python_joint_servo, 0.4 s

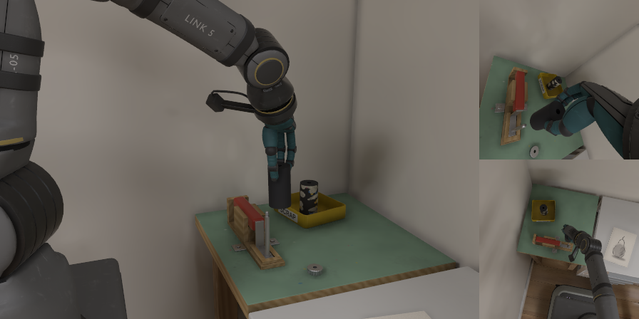R joints 22 4 40 116 29 31 -50, 447 181 163, 0 0 -100, 70 72 0, 31, tips 12 17 104, 20 60 105, 6 60 105. Torso joints 570. Base. Camera 166 -474 388, 30 91 -28, 95 -31 -2
arm.servo_j([0.392, 0.068, 0.701, 2.022, 0.499, 0.543, -0.867])
arm.gripper.move(0.031)
arm.move_thumb(0.012, 0.017, 0.104)
arm.move_index(0.020, 0.060, 0.105)
arm.move_middle(0.006, 0.060, 0.105)
torso.move(0.570)
base.move(0.000, 0.000, 0.000)

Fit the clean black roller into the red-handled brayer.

arm.servo_j([0.403, 0.020, 0.703, 2.065, 0.557, 0.551, -0.906])
arm.gripper.move(0.016)
arm.move_thumb(0.013, 0.028, 0.102)
arm.move_index(0.019, 0.054, 0.104)
arm.move_middle(0.006, 0.055, 0.103)
